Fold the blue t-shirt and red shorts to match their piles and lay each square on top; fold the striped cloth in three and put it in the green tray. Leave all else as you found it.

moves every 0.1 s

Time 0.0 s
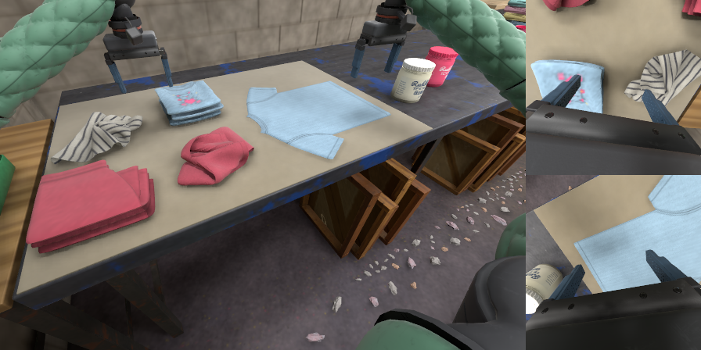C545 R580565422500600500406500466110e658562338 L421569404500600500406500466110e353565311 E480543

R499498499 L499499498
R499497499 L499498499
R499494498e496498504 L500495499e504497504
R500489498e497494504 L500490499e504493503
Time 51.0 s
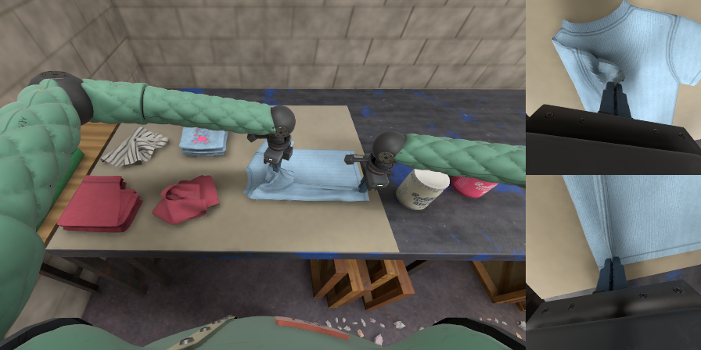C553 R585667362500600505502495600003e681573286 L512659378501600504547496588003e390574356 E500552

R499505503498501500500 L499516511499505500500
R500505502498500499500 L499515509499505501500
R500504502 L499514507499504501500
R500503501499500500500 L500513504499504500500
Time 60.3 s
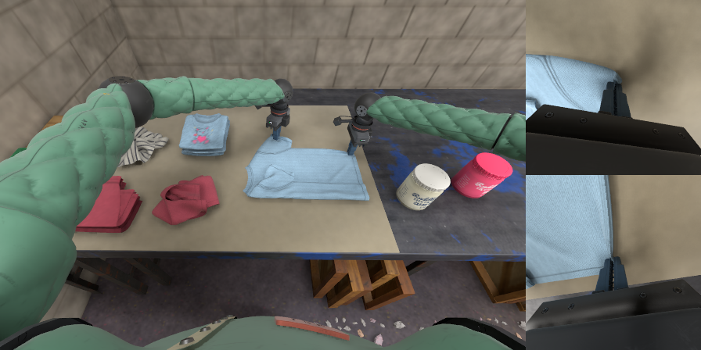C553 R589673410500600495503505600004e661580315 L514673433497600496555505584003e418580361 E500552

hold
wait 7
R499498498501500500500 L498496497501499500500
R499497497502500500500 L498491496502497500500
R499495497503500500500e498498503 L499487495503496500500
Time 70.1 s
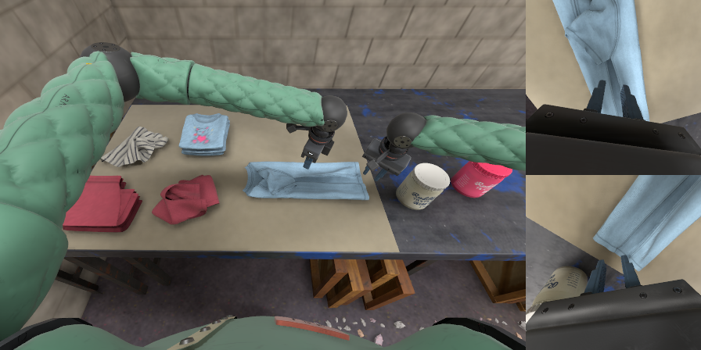C553 R588651364500599513421492561028e684563282 L537646374493599511548493587029e419563365 E500552

R500501496498492501500 L517499516498511500500
R500501495498491501500 L519500518497513500500
R499501495498490501500 L521500518497515501500
R500502495498490501500 L522501518497515501500
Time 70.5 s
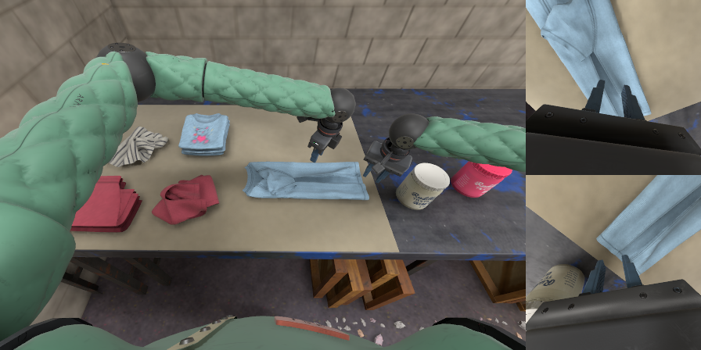C553 R589652363496599510414492550031e685563280 L546647382494599508565498576032e426564365 E500552

R500503495498489501500 L525501518497516501500
R501503495498488501503 L526502517497517500503
R500504495497487501500e498499505 L528503515497519500500e539506500
R500504495497488501500 L529504513496519501500e539507498
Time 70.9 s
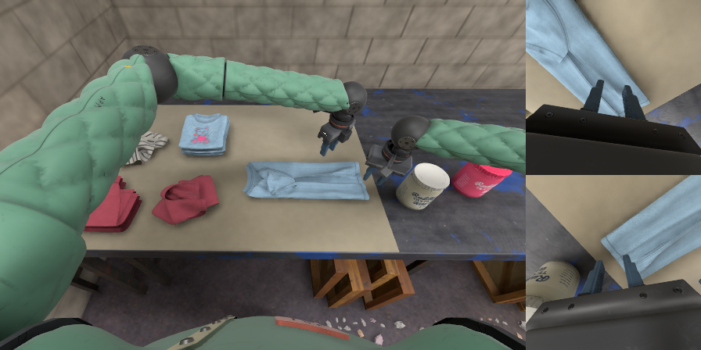C553 R589654361494600506407492536034e685563280 L557648389494600504581502558035e438565366 E500552

R500505496497488501500 L529504510496519501500e541509497
R500506496497488501500 L528506506497518501500e540511496
R499505497498489501500 L528506503498517501500e540509495
R499505497500490501500 L528507501498516501500e543509494
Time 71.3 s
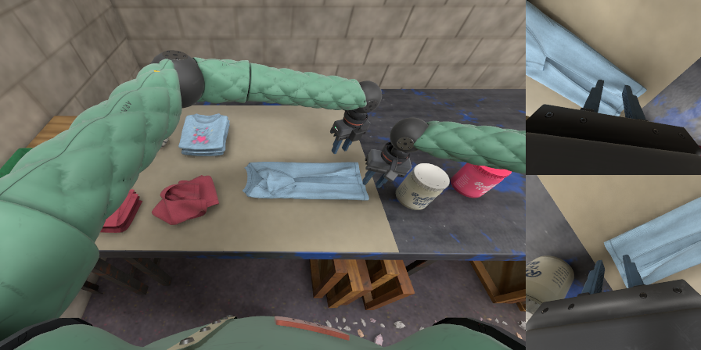C553 R589657360491600501402491520034e684564280 L569651393492600501594507535035e452567365 E500552

R500506497501492501500 L527509499498514501500
R500507497501493501500 L526512499499513501500
R499507497500494501500 L524514499500512502500
R499506498500494501500 L523515499500511502500
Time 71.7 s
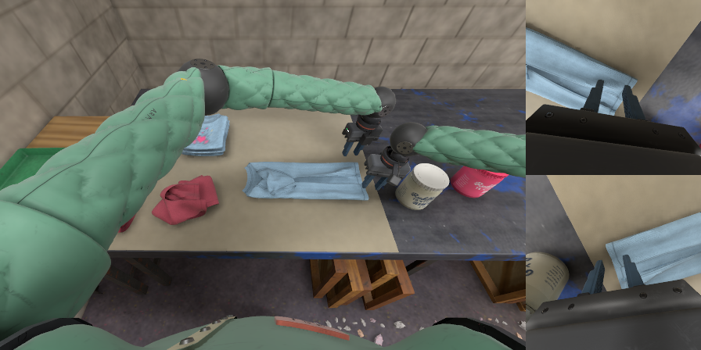C553 R589661359490599500401490509034e684564280 L580657393490599500598510516035e466571362 E500552

R499506498501495501500 L521514499499510501500
R500506498501496501500 L518513499499509501500
R499504498500496501500 L514511498500508501500
R499503498500497500500 L511508499500506500500
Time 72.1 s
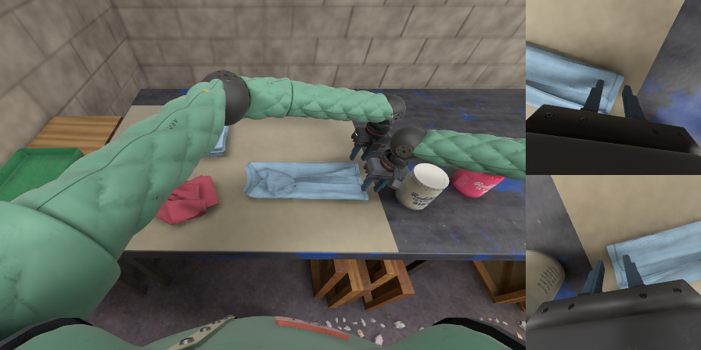C553 R589664359488599500401488502034e684565280 L588663393488599500599512502035e476575358 E500552

L507504499
hold
L499498499501501500500
hold
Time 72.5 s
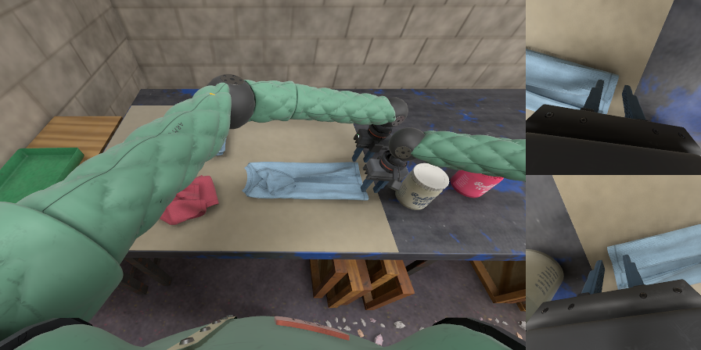C553 R589664359488599500401488501034e684566280 L590665393488599500599512500035e479576357 E500552

L499498499500500500500
R499499499 L499499498
R499502499 L499502498
R498506499 L499506498
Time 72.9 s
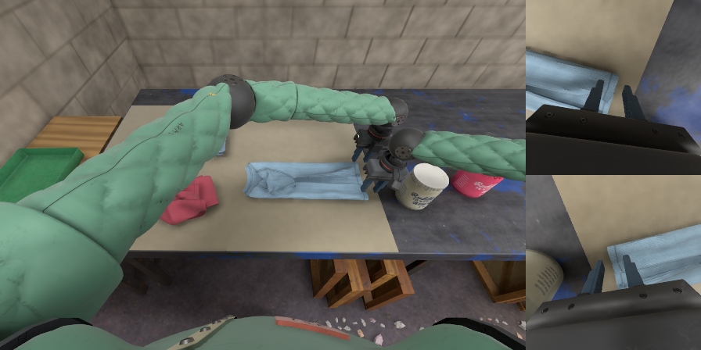C553 R589665359488599500401488501034e684566280 L590665393488599500599512499035e479577357 E500552

R498510499 L498509498e513508495
R497512499 L498511497
R498512499 L498512497
R498512499 L498513496
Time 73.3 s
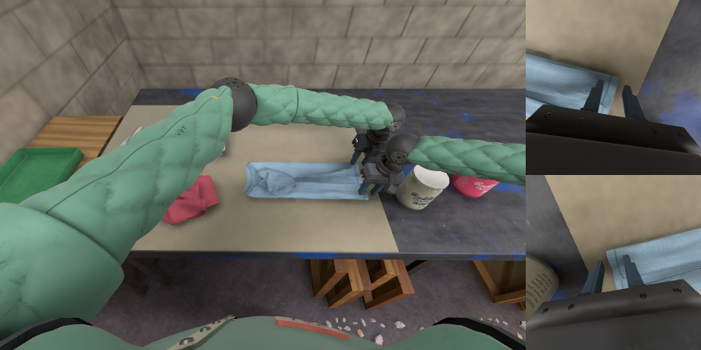C553 R589670359488599500401488501034e683568282 L590670392488599500599512499035e479579357 E500552

R498510499 L498510497
R497508498 L499507498
L499503498
R499501499
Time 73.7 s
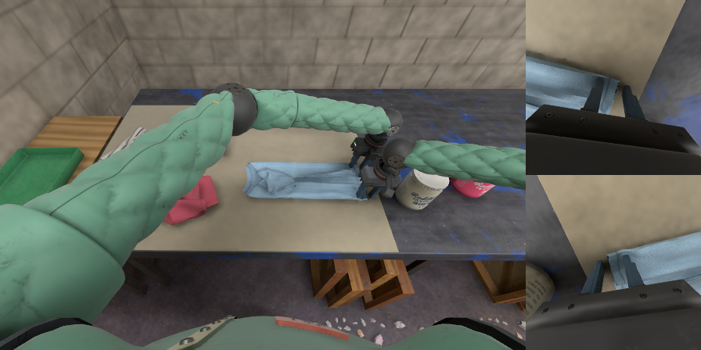C553 R588673359488599500401488501034e683569283 L590673392488599500599512499035e480581356 E500552

R499501499
hold
R499501499500500500497 L499501499500500500496
R498501499 L498501499
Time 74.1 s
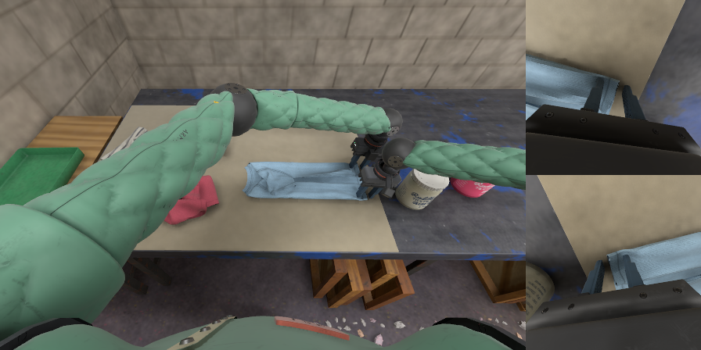C553 R589673359489599500401489501034e683569283 L590673393488599500599512499031e480581357 E500552

R497501499500499501492 L497501499500500500492
R496501499 L496501499
R496500499500500500495 L496501498500500500495
R495500499 L495500498
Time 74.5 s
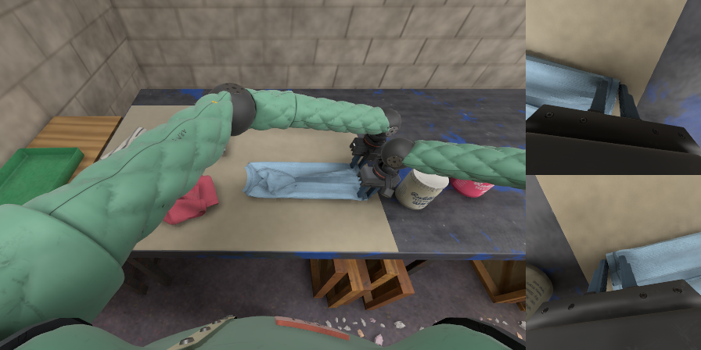C553 R587673359488599500401488501021e682569283 L589673392488599500599512499022e479581357 E500552

R496500499500500500494 L495500499500500501494
R496500499 L495500499
R497500499500500500496 L496500499500500500496
R496500499 L496500499
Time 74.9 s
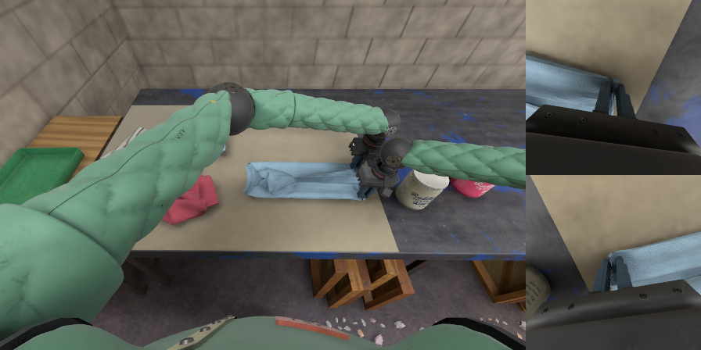C553 R586673359488599500401488501012e682570284 L588673392488599500599512499013e478581357 E500552

R497500499500500500494 L496500499500500500494
R495500499500500500494 L494500499500500500494
R494500499e496499509 L493501499
Re496500508 L494500499
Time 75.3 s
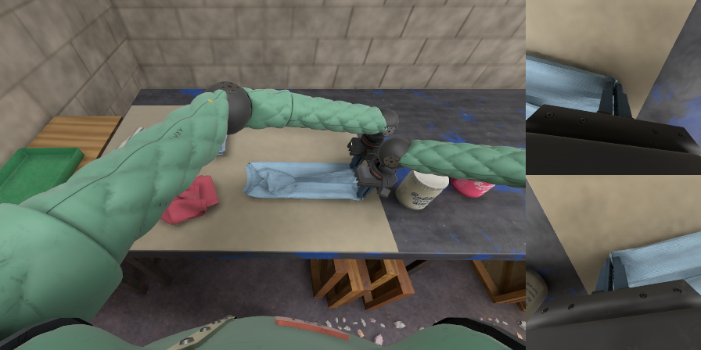C553 R585673359488599500401488501005e681570285 L586673392488599500599512499005e476581358 E500552

R496499499
R498500498
hold
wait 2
R498495498500500499500 L496495499
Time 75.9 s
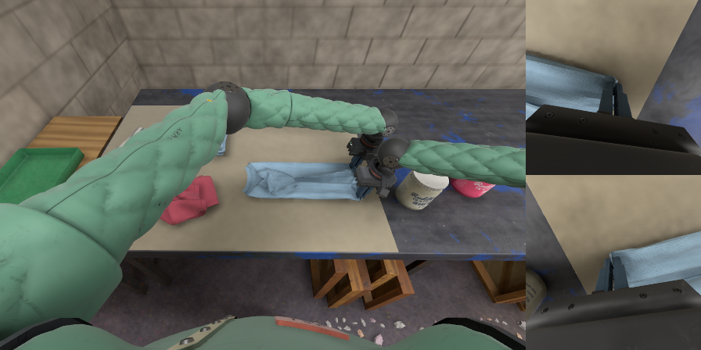C553 R585673359488599500401488501005e681570286 L586673392488599500599512499005e476581358 E500552

R496489498500500498500 L495490499500500499500
R495484499 L494485499500500498500
R494482499500500498500 L494482499500500497500
R493480499500500497500 L493479499500500497500e493493503
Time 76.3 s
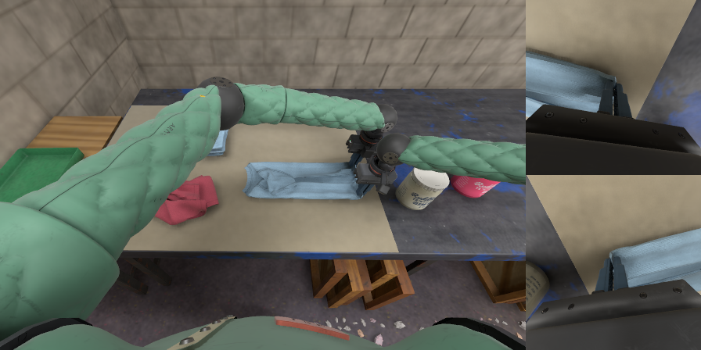C553 R583668359490599500401490501004e681568286 L585669392490600500600510499005e471578359 E500552

R492478499500500497500 L492478499500500497500e494490504
R490477499500500497500 L491477499500500497500e492491504
R489477499500500496500 L489476500500500497500e489493504
R486475499500500496500 L486474499500500497500e484495504
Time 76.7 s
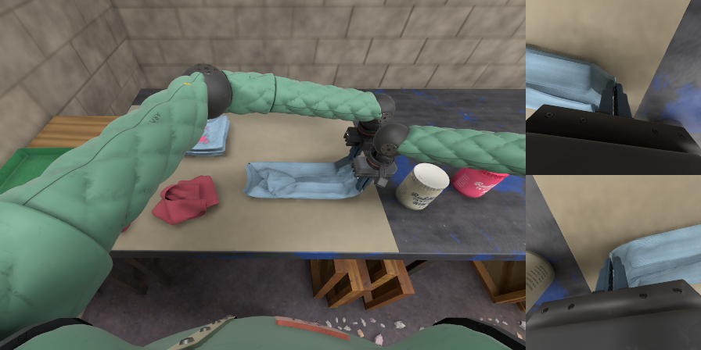C553 R580660359495600500400495501004e680566289 L581659392495600500600505499005e464572362 E500552

R484474499500500496500 L484474500500500496500e481495504
R482473499500500496500 L482473500500500496500e478494504
R479472499500500496500 L479472500500500496500e476493504
R477474499499500496500 L477474499499500496500e475493504
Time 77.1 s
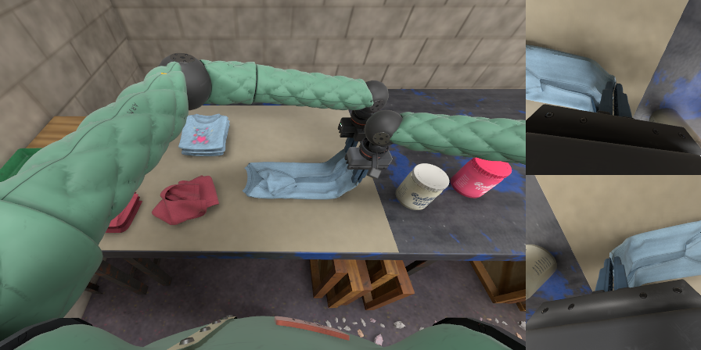C553 R573649359500600500400500501004e677564295 L574649392500600501600500499005e453568364 E500552

R474474500500500495500 L475474499499500496500
R471475500500499495500 L472475499500500495500
R469476499500500495500e480493533 L469476499500499495500
R468478499500500495500e476494535 L467478500500499495500
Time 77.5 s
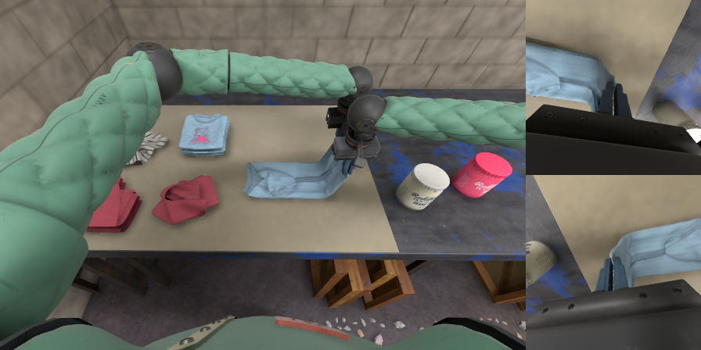C553 R562639359507600500400507501004e670561307 L564639392507600500600493499005e437563366 E500552

R465480500500500495500e473496537 L466479500500500495500
R463483500499500495500e469497539 L463483500500501495500
R462485499499500495500e467496539 L462485499499500495500
R460488499500500495500 L460488499499500495500
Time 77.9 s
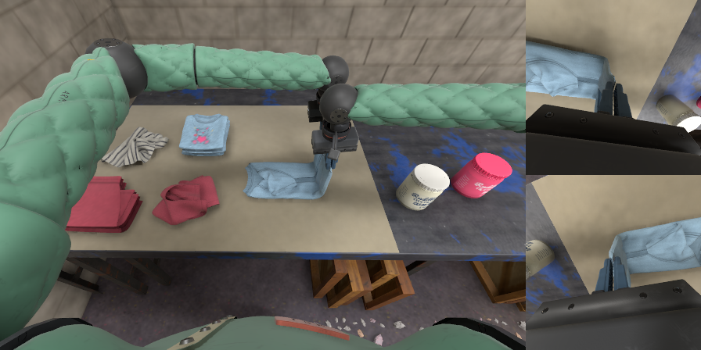C553 R548633359514599500401514501004e659559323 L549633392514599500599486499005e419561364 E500552

R460492500500500495500 L461491499500500495500
R461496500500500495500 L460495500500500495500e461504491
R460499499500500494500 L460499500500500495500
R460502499500500494500 L460502500500500495500
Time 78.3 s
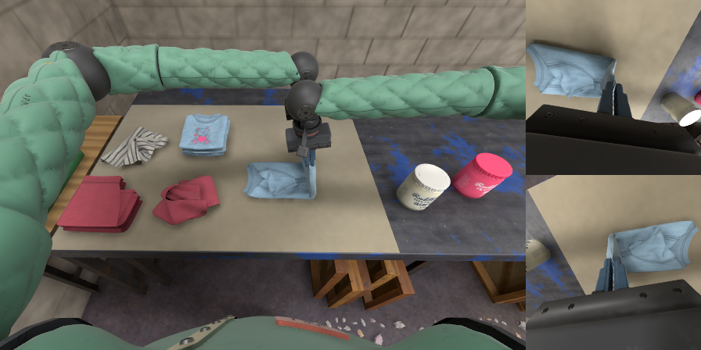C553 R533631359521598500402521501004e643559337 L534631393521598500598479499005e401562360 E500552

R460505499500500495500e453505532 L461506499500500495500
R463509500500500495500 L463509499500500495500
R465512499500500495500 L464512499500500495500
R467514499500500495500 L466513500500500495500e469513484
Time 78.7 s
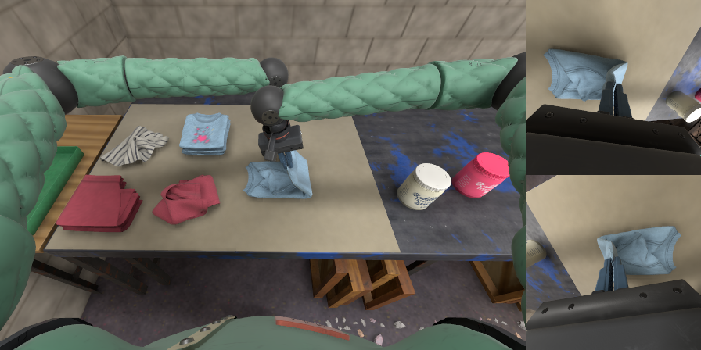C553 R517634360529596499404529501004e625560349 L519634393528596500596472499005e384566353 E500552

R469516499501500496500 L469516499499500495500
R471518500501500496500 L471519499499500496500
R475520500500500496500 L475520499500500496500
R478521499500500496500 L478521500500500496500
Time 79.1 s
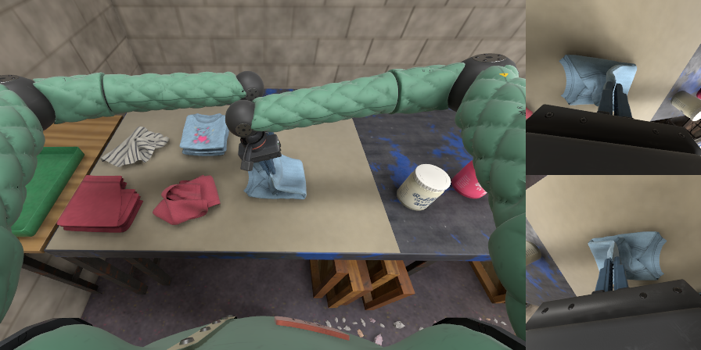C553 R507641360534594500406534501004e610566356 L508641393533594499594467500005e373572346 E500552

R480522499500500496500 L479522500500500496500
R482521499501500496500 L482522499500500496500
R484522499500500496500e472512507 L484521499501500496500
R487522499500500497500 L488521498500500496500e492515491
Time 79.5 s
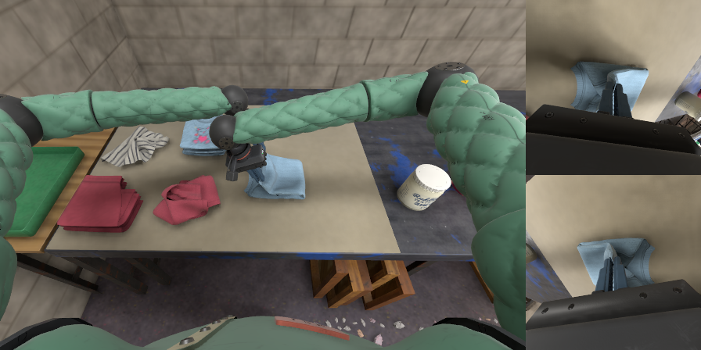C553 R498652360540591499409540501004e598571359 L499652393540592500592460499005e365579340 E500552

R490520500500500497500 L489520499500500497500e494514492
R492519499500499497500 L492519499500500497500e497513494
R493518499 L494518500501500497500e498515494
R495517499501500498500 L495517499500500497500e499514495
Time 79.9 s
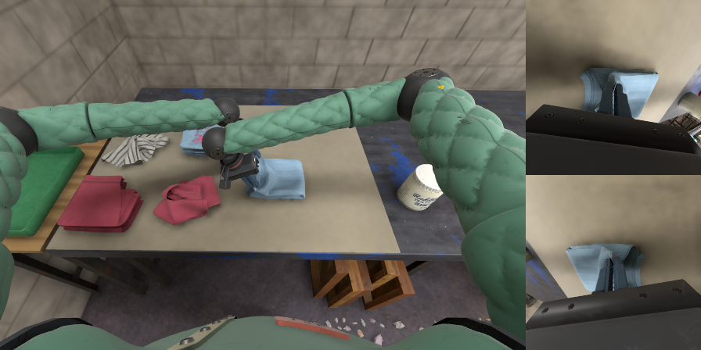C553 R494661360544590499410544500004e591575361 L495660393544590500590456499005e362583336 E500552

R496515499501500498500 L496515499500500498500e500513496
R496513499500500498500 L497513499500500498500
R498511499500500498500 L498511499
R500507499 L499506499
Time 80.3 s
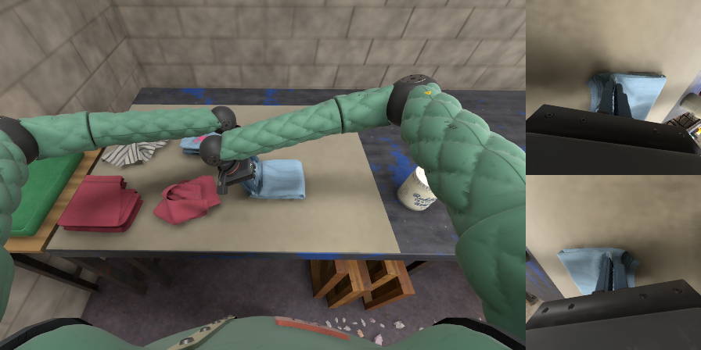C553 R493667360547588500412547501004e587579361 L494667393547588499588453499005e361587334 E500552

L500501499
hold
hold
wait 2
L502499499
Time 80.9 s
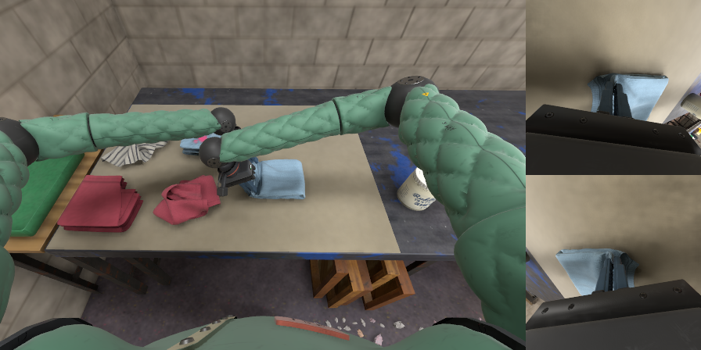C553 R492668360547588500412547500004e586579361 L493667393547589499589453499005e361587334 E500552

L503498499
R502499499
hold
L501499499
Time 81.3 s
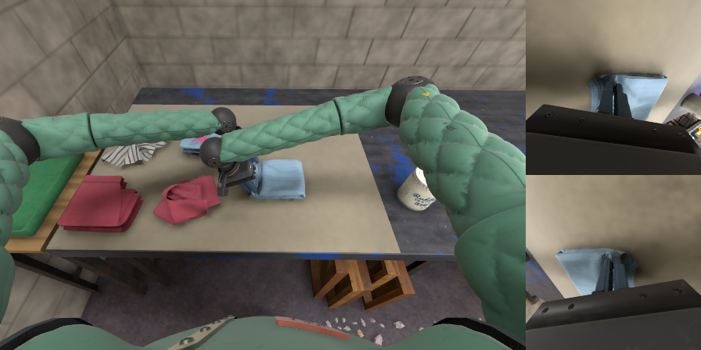C553 R493668360547588500412547500004e587579361 L494667393547589499589453499005e361587334 E500552

hold
hold
R499498500500500503505 L500499499500500502505
R498498500500500505520 L498499499500500505520
R498499500500500508500 L497499499501500508500
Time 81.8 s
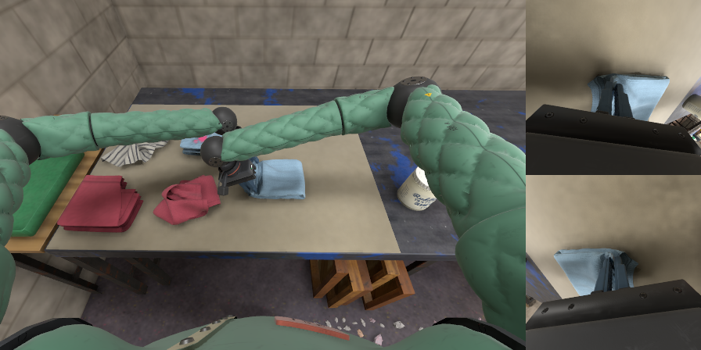C553 R492667360544590500410544500017e588580360 L493667393544590499590456499018e362586335 E500552

R497500500500500510524 L496499499501500510524
R495501501500500512500 L494501499500500512500
R493502501500500513513 L493502499500500513513
R493503500500500513500 L492502499500500513500
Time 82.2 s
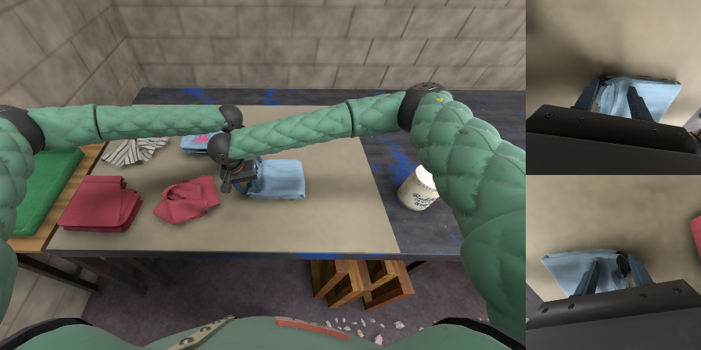C553 R490668361529596500404529500054e595582358 L491668393529596500596471499055e365582339 E500552

R493504499501500512500 L493504499500500513500
R496505499501500509500 L495504500500500509500
R498506499500500506500 L499506499500500505500
R500507498 L500507498500500503500e509503505
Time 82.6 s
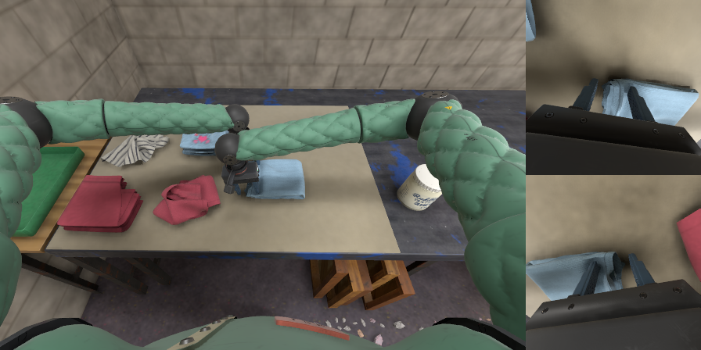C553 R487671361517599500401517500054e600586356 L488670393517599500599483499055e369580342 E500552

R501507499e499504499 L501507498e509503505
R501504499
hold
hold
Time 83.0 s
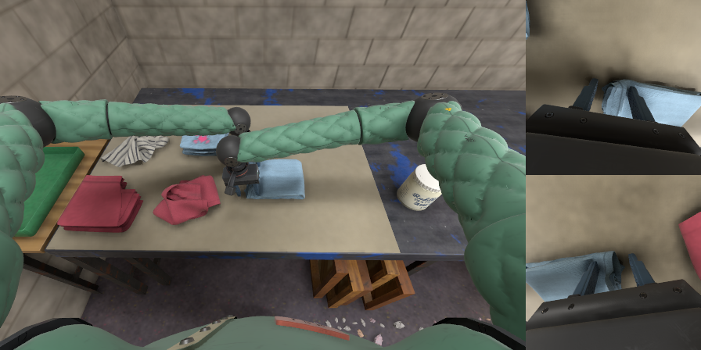C553 R487673361516599500401516500054e600586356 L488673393516599500599484499055e370580343 E500552

hold
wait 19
R502500499500501500495 L502499499500500500495
R504500499500501499489 L504499499500500499489
R505500499500500498500 L505499499500500498500
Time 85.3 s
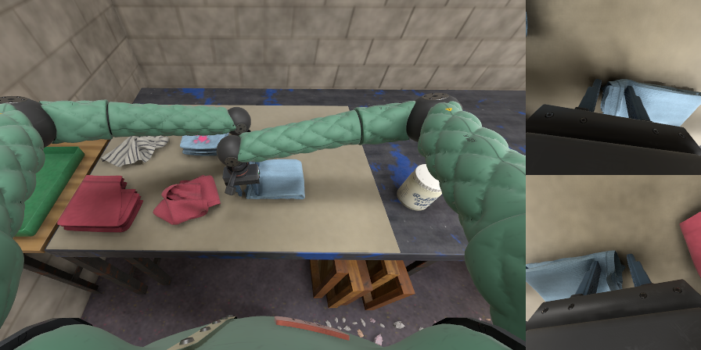C553 R488673361517599500401517501043e600586355 L489673393517599500599483499044e370581343 E500552

R506500499500500497489 L505499499500500497493
R505500499500500497500 L504499499500500497500
R505499499500500496491 L504499499500500497492
R505499499500500496500 L504499499500500496500
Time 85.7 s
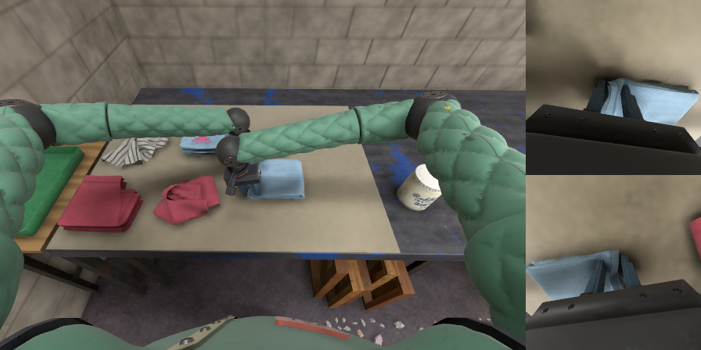C553 R490673361522598500402522501028e599586356 L491673393521598499598479499029e369582342 E500552

R504499499501500496496 L504498499501500496495
R504500499501500495500 L505498499501500495500
R504499499500500494493 L505499499500500495493
R505499499500500495500 L505499499500500495500
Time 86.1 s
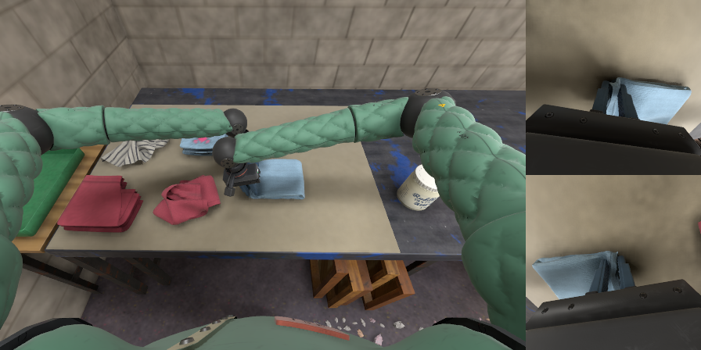C553 R491673361529596500404529501018e597585357 L492672393528596500596472499018e368584341 E500552

R505499499500500496493 L505499499500500496494
R505499499 L505498499
R505498499500500499494 L505498499500500499494
R505498499500500500494 L505498499500500500494
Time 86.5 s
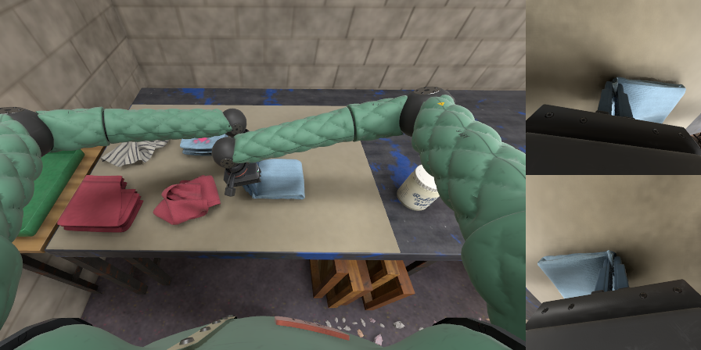C553 R493672361532595500405532501005e596584358 L494672393531595500595469499007e367585340 E500552

R505499499 L505499499
hold
hold
R501499498500500500490
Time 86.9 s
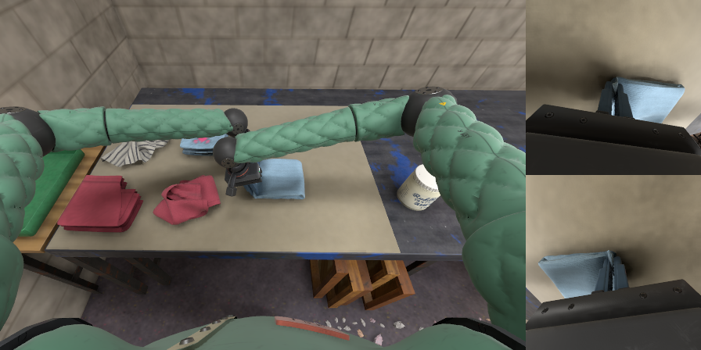C553 R493672361532595500405532501005e597584357 L494672393531595500595469499007e368585340 E500552

hold
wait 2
R502495499500500501500 L502495499
R502491499500500502500 L502490499500500502500
R503486499500500503500e507492500 L503485499500500503500
